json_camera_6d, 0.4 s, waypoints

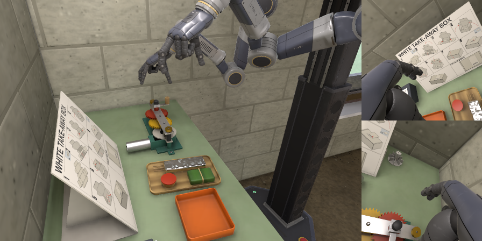R -105 -166 1037, -2 90 44, -100 1 -7, 96, tips 15 -12 123, 24 105 124, 6 106 125, -10 40 66, -22 39 60. L 5 -151 664, 0 86 51, 90 -22 38, 96, tips 15 12 123, 24 -105 124, 6 -106 125, -10 -40 66, -21 -39 60. Base. Camera 601, 1 -86 -51
{"right": {"position": [-0.105, -0.166, 1.037], "rotation": [0.071, 0.436, -0.897, -0.997, 0.012, -0.074], "gripper": 0.096, "thumb": [0.015, -0.012, 0.123], "index": [0.024, 0.105, 0.124], "middle": [0.006, 0.106, 0.125], "ring": [-0.010, 0.040, 0.066], "little": [-0.022, 0.039, 0.060]}, "left": {"position": [0.005, -0.151, 0.664], "rotation": [-0.442, -0.458, 0.772, 0.897, -0.221, 0.382], "gripper": 0.096, "thumb": [0.015, 0.012, 0.123], "index": [0.024, -0.105, 0.124], "middle": [0.006, -0.106, 0.125], "ring": [-0.010, -0.040, 0.066], "little": [-0.021, -0.039, 0.060]}, "base": [0.000, 0.000, 0.000]}

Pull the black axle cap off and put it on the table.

{"right": {"position": [-0.088, -0.132, 1.053], "rotation": [0.036, 0.507, -0.861, -0.999, 0.013, -0.034], "gripper": 0.096, "thumb": [0.015, -0.012, 0.123], "index": [0.024, 0.105, 0.124], "middle": [0.005, 0.106, 0.125], "ring": [-0.010, 0.040, 0.067], "little": [-0.022, 0.039, 0.060]}, "left": {"position": [0.005, -0.151, 0.664], "rotation": [-0.441, -0.459, 0.771, 0.897, -0.220, 0.382], "gripper": 0.096, "thumb": [0.015, 0.012, 0.123], "index": [0.024, -0.106, 0.124], "middle": [0.006, -0.106, 0.125], "ring": [-0.010, -0.040, 0.066], "little": [-0.021, -0.039, 0.060]}, "base": [0.000, 0.000, 0.000]}
